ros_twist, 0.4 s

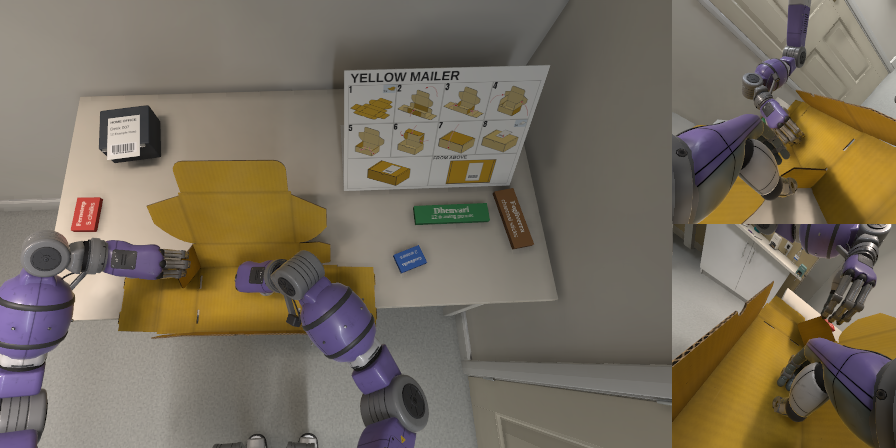R 523 -27 817, 7 0 -100, 12 99 1, 16, tips 16 32 123, 21 62 124, 4 65 125, -12 66 122. L 548 143 902, 20 -26 -94, 14 96 -24, 29, tips 14 -25 125, 21 -69 125, 4 -68 125, -13 -69 122. Base. Camera 369 -189 1721, 32 -1 -95, 0 -100 1

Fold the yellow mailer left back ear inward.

right_twist: {linear: {x: 0.000, y: 0.000, z: 0.000}, angular: {x: 0.00, y: 0.00, z: 0.00}}
right_gripper: {position: 0.020}
right_thumb: {thumb_x: 0.000, thumb_y: 0.000, thumb_z: 0.000}
right_index: {index_x: 0.000, index_y: 0.000, index_z: 0.000}
right_middle: {middle_x: 0.000, middle_y: 0.000, middle_z: 0.000}
right_ring: {ring_x: 0.000, ring_y: 0.000, ring_z: 0.000}
left_twist: {linear: {x: 0.017, y: -0.023, z: -0.040}, angular: {x: 0.21, y: -0.02, z: -0.28}}
left_gripper: {position: 0.020}
left_thumb: {thumb_x: 0.002, thumb_y: -0.014, thumb_z: -0.001}
left_index: {index_x: 0.000, index_y: 0.007, index_z: 0.000}
left_middle: {middle_x: 0.000, middle_y: 0.006, middle_z: 0.000}
left_ring: {ring_x: 0.000, ring_y: 0.008, ring_z: 0.000}
cmd_vel: {linear: {x: 0.000, y: 0.000}, angular: {z: 0.000}}
